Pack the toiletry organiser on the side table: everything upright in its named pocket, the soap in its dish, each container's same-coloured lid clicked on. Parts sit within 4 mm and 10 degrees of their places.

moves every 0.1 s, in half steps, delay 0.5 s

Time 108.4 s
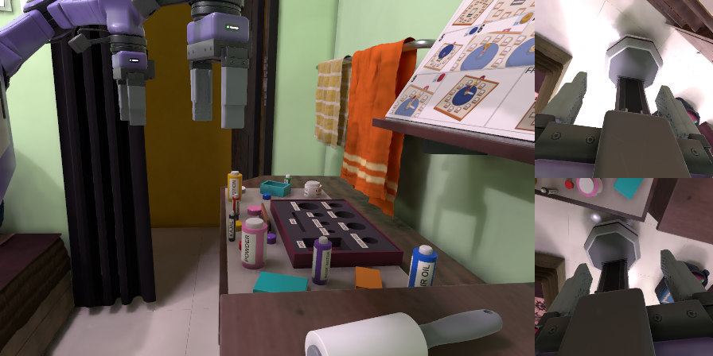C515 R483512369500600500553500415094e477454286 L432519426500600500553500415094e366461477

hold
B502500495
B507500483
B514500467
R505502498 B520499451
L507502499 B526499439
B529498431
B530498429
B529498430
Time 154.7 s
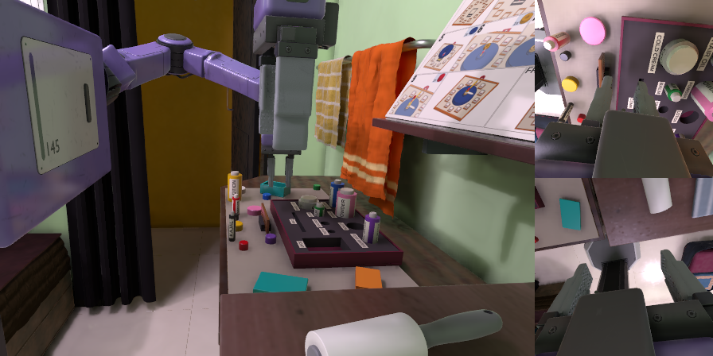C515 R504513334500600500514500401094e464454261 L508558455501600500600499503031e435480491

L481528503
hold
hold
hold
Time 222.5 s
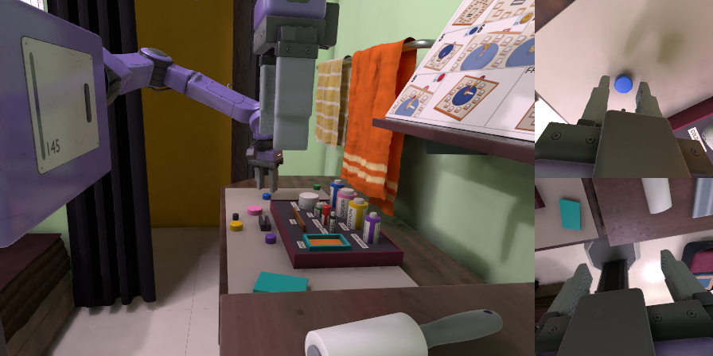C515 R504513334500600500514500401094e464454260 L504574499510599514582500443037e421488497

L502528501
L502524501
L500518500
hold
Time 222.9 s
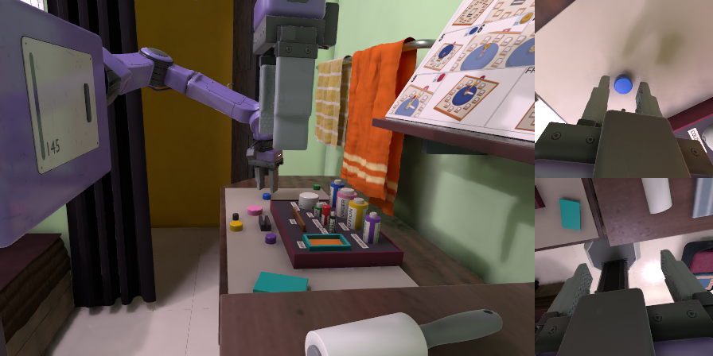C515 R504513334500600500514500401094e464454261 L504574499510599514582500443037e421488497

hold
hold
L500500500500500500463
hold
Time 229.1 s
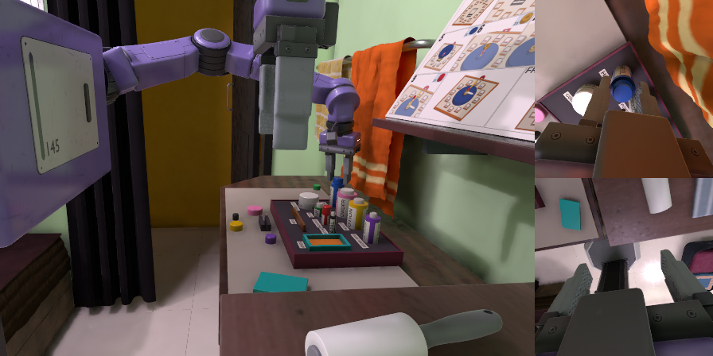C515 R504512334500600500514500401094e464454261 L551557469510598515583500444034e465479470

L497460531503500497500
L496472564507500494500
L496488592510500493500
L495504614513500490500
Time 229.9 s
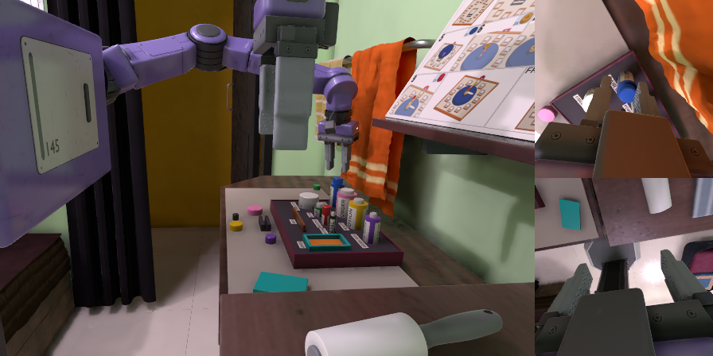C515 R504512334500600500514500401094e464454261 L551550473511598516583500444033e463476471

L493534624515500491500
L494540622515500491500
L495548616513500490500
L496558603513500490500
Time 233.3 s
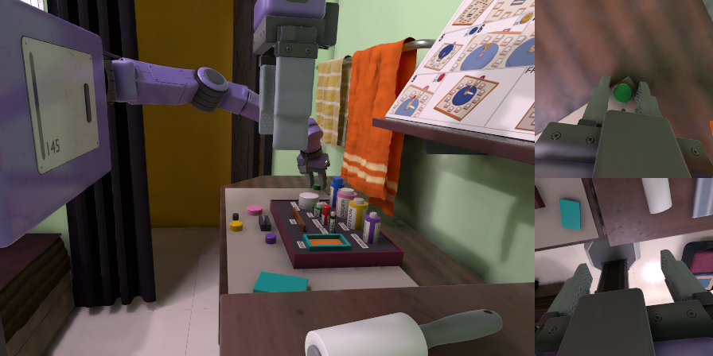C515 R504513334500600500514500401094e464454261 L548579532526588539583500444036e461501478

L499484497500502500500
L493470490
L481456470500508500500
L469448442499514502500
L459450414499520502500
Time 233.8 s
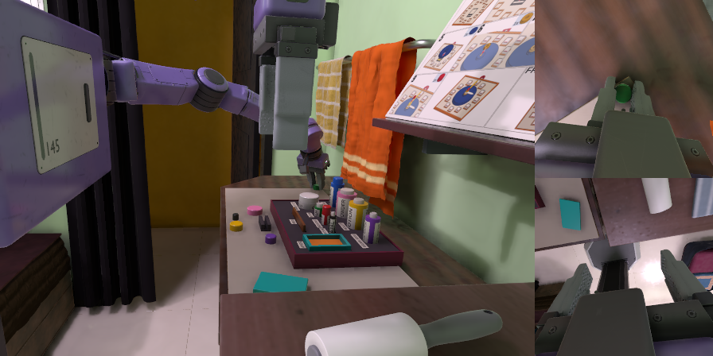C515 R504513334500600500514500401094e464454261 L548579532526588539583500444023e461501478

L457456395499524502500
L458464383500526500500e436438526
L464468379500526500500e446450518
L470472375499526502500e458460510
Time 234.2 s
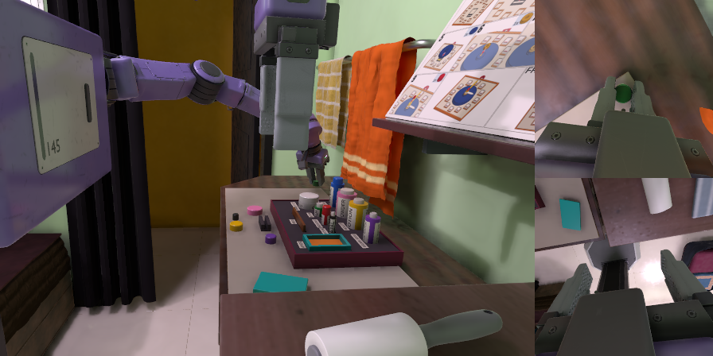C515 R504513334500600500514500401094e464454261 L546574529528588538581500442023e459497481

L475474373499528502500
L481476371499528502500
L483478370499528502500
L490480371499528502500
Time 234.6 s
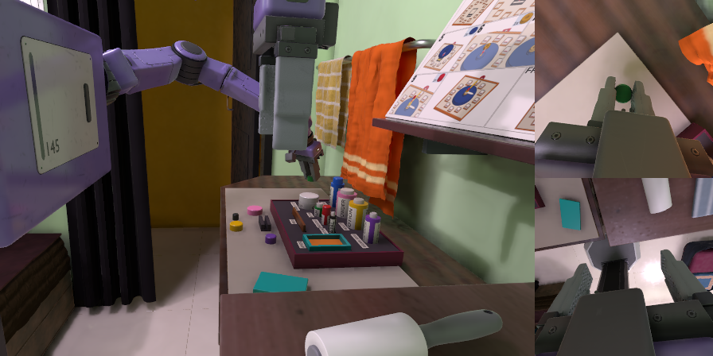C515 R504513334500600500514500401094e464454261 L540567515532588535574500432023e446484488

L495482369500528500500
L501486369500528500500
L507490372498528499500
L512500379497526501500
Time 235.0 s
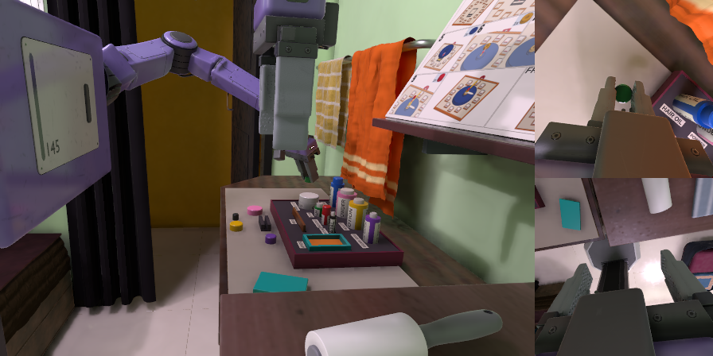C515 R504512334500600500514500401094e464454261 L535562491537588529560501420023e440478489

L517510392497524501500
L516520420500516500500
L513526451500510500500
L506522476
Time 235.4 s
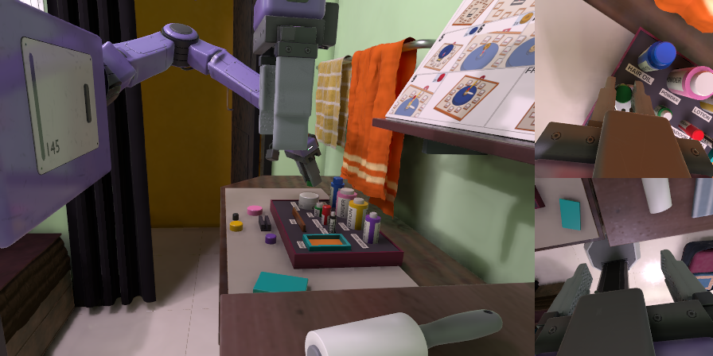C515 R504513334500600500514500401094e464454261 L535559471541588524548501412023e442474486

hold
hold
hold
hold
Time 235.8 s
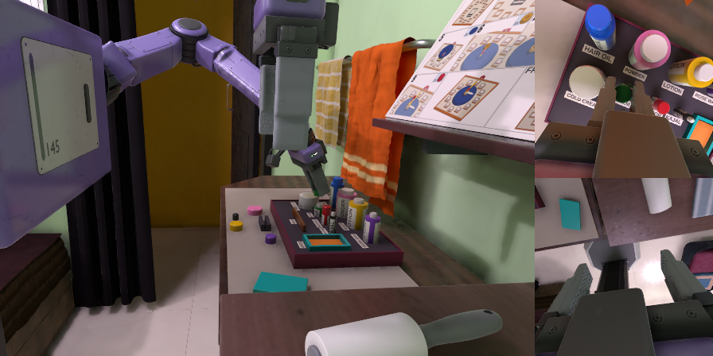C515 R504513334500600500514500401094e464454261 L537560452543588517536501407023e450472481

L500502500
L502508501
L502514501
L500520500
L500526500
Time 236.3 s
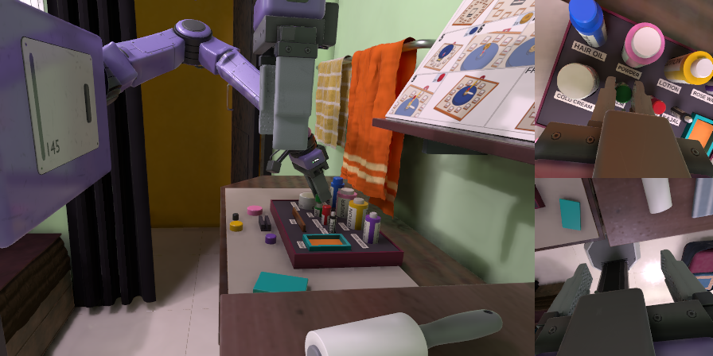C515 R504512334500600500514500401094e464454261 L538563449544588516534501406023e452473479

L499530502
L499532502
L498538504e507522505
L498540504
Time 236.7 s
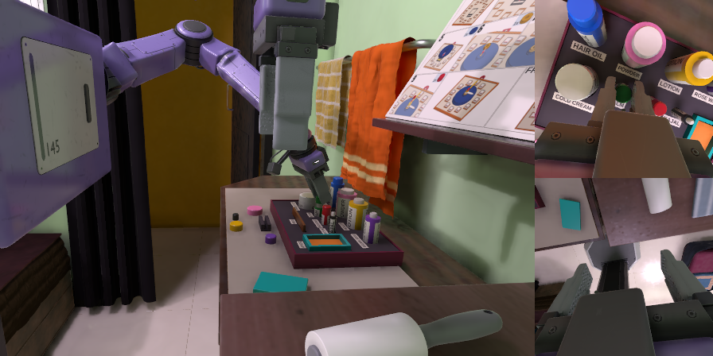C515 R504513334500600500514500401094e464454261 L538564449544588516534501406023e453473479

L499538506498500504500
L500524504
L501510503
L501500503
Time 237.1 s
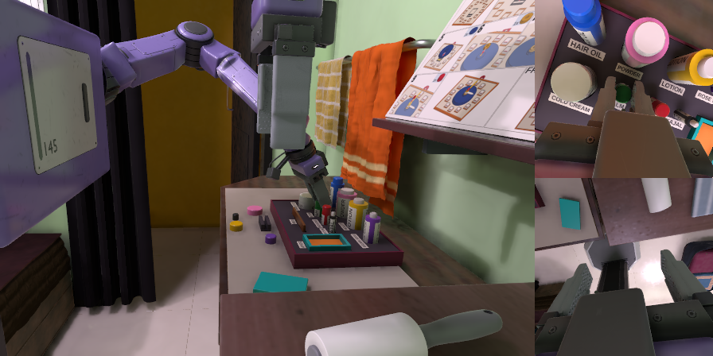C515 R504512334500600500514500401094e464454261 L538566449545588517534501406023e454474479

L502494501
L500492500
hold
L500494500
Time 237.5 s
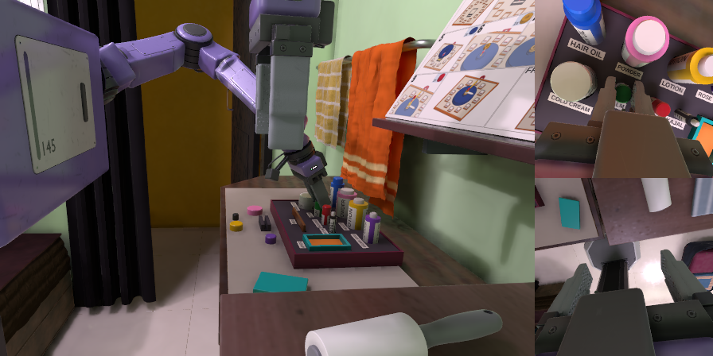C515 R503512334501600500514500401094e464454260 L538566449546587517534500406023e454475480

hold
hold
hold
hold
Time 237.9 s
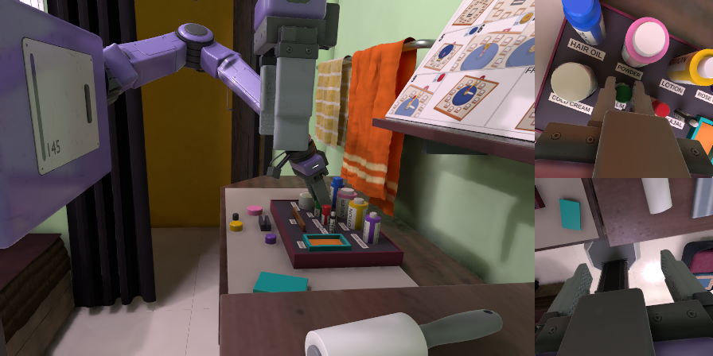C515 R504513334500600500514500401094e464454261 L538566449544588516534500406023e453475480

L500502500
L500506500500500500510
L500506500500500500508
hold
L500502500
L500498500
L500484500
L498468499
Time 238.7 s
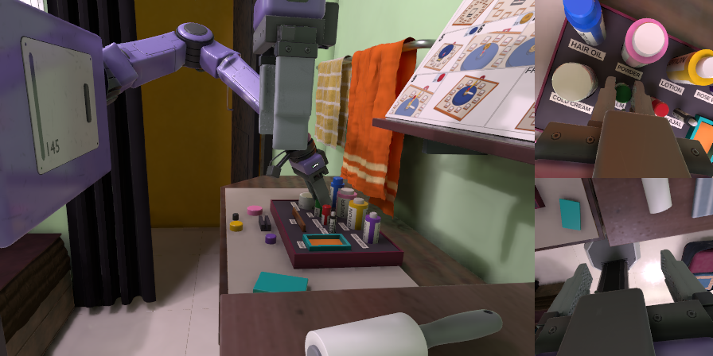C515 R504512334500600500514500401094e464454261 L538566449544588516534500406023e453475480

L489456491498504499500
L477452479499506497503
L455462458501510494500
L433476440503512493503
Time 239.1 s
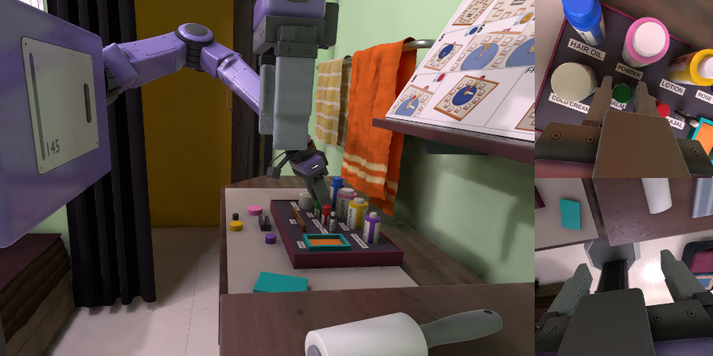C515 R504512334500600500514500401094e464454261 L538566449544588516534500406031e453475480

L417494426504516491500
L409508418504518491500
L408522417502518490500e497500503
L413532420502518490500e510506498
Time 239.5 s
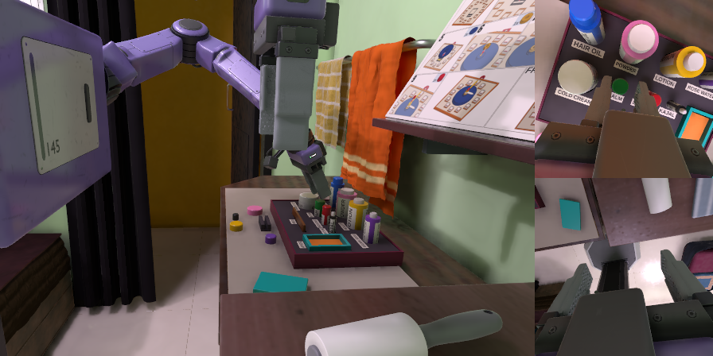C515 R504513334500600500514500401094e464454261 L537560448545588515532500405033e450472481

L425548432500516491500
L441560445501512494500
L461562465
L480554480501504498500
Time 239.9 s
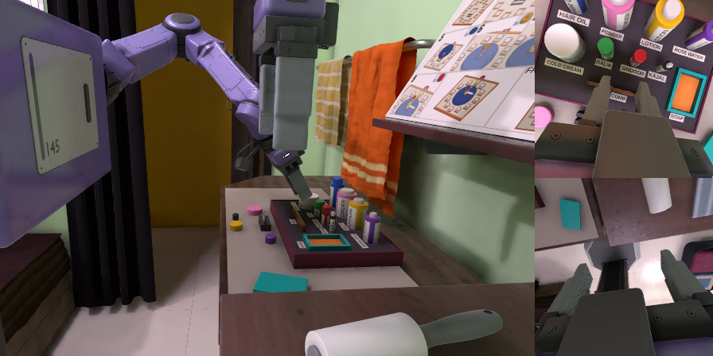C515 R504512334500600500514500401094e464454261 L522558435551585512523500403036e446469482

L492536492
hold
hold
hold
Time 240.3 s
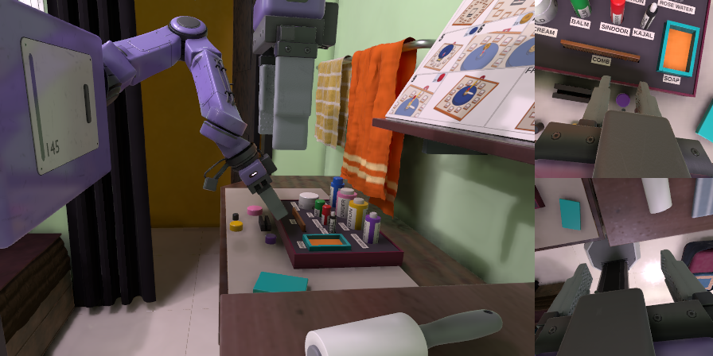C515 R504512334500600500514500401094e464454261 L510566423557582508514500401036e449471481

L500508500497500501500
L501518503
L499526502
L499530502
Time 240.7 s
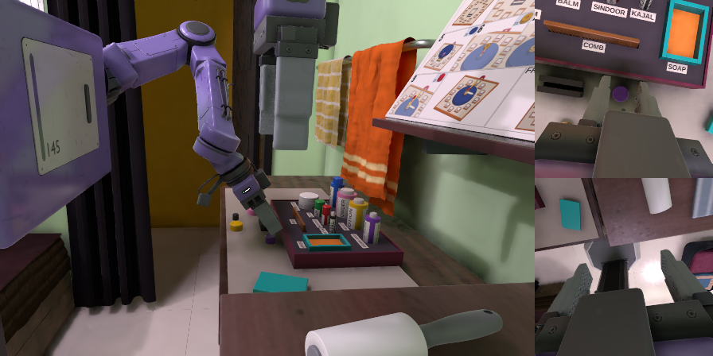C515 R504513334500600500514500401094e464454261 L508572422557582508513501401036e454474478

L500526500
L500520500
hold
hold
hold
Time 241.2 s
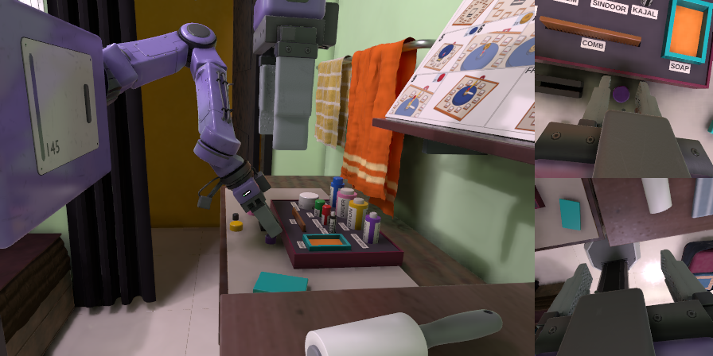C515 R504513334500600500514500401094e464454261 L508574422557582507513500401036e455475479

L500500500500500500464
hold
hold
hold
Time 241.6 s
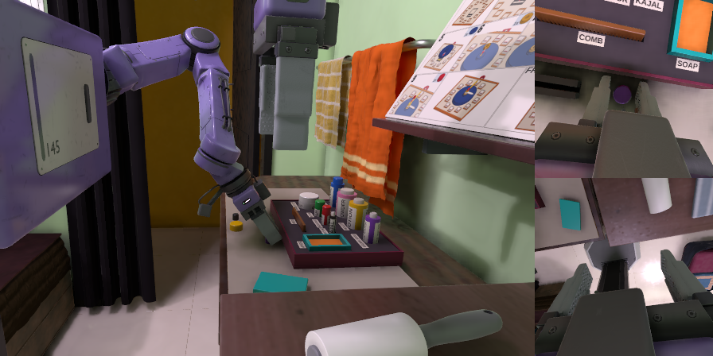C515 R504513334500600500514500401094e464454261 L508578422557582507513499401036e457477478

L500498500
L500484500
L503466499e483484508
L514438498e472468509
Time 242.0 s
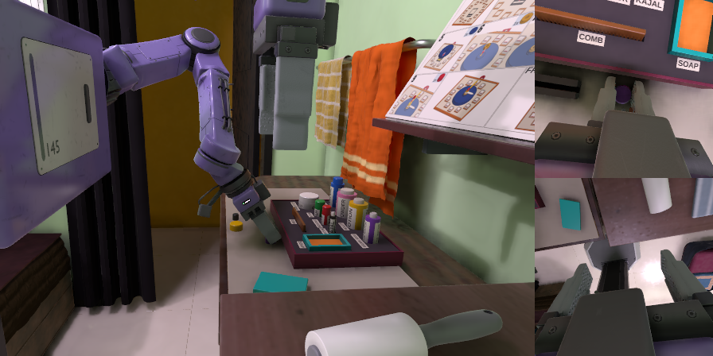C515 R504513334500600500514500401094e464454261 L508578422557582507513499401023e457478478

L528416495e469458506
L554408491e479454493
L578414487e496460481
L598428482e516470468
L609442481e530482461
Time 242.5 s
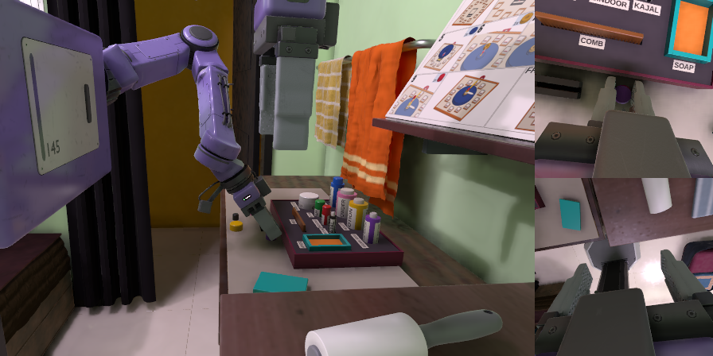C515 R504513334500600500514500401094e464454261 L508576422557582507513499401023e456476478

L618452480e539488456
L620462481e545498452
L623468480e551508448
L621476479e554518447
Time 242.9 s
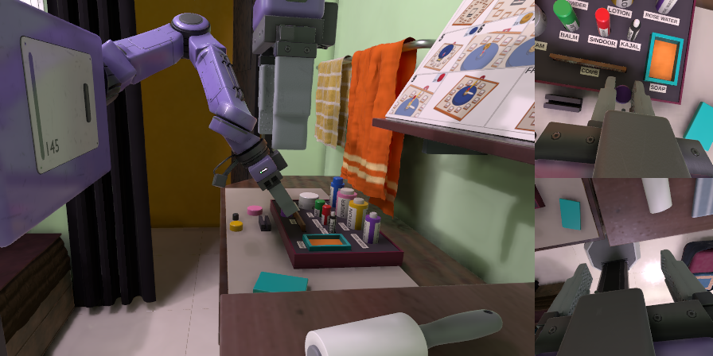C515 R504513334500600500514500401094e464454261 L518560420557582507513500401023e452469478

L612490480
L595506483
L566522490
L537530495
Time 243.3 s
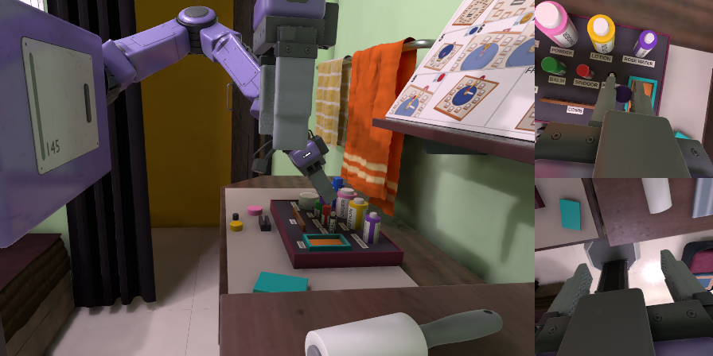C515 R504513334500600500514500401094e464454261 L538552417556582507513500401023e458467470

L515524500
hold
L502504501
L500502500
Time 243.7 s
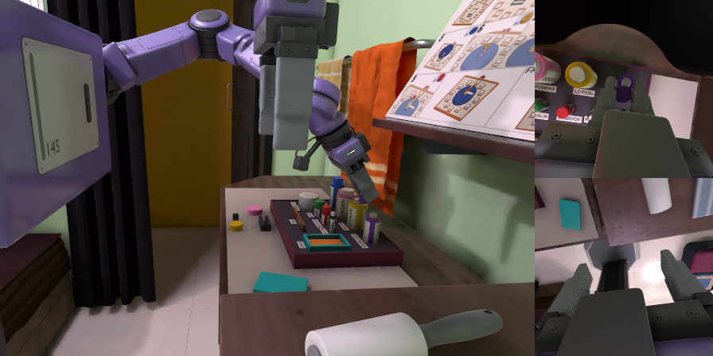C515 R504513334500600500514500401094e464454261 L555550414556582507513499401023e467470461

hold
hold
L498504499
L499508497
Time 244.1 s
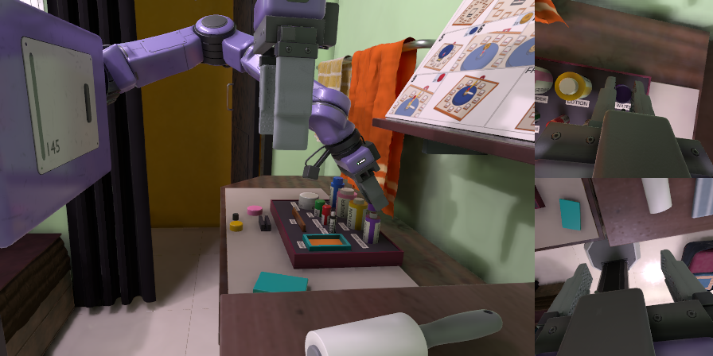C515 R504513334500600500514500401094e464454261 L560554414557582507513499401023e470473459

L499514497
L501520498
L502528501
L501534503
L500536504
L500546504
